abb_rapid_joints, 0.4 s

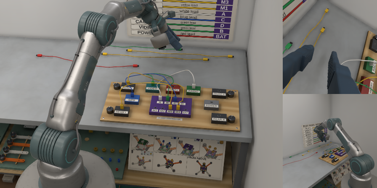R joints 38 48 64 -41 60 -100, 539 -569 894, -17 -59 -79, -98 18 8, 36. Torso joints 27. Base. Camera -950 -66 1964, 74 -17 -65, -24 -97 -3
MoveAbsJ [37.6,48.0,63.9,-41.4,59.6,-99.9], vmax, fine, tool0;
g_MoveTo 36.0;
Set_torso [26.5];
Set_base [0.0,0.0,0.0];

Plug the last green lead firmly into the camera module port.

MoveAbsJ [35.3,51.6,68.2,-66.9,44.0,-88.9], vmax, fine, tool0;
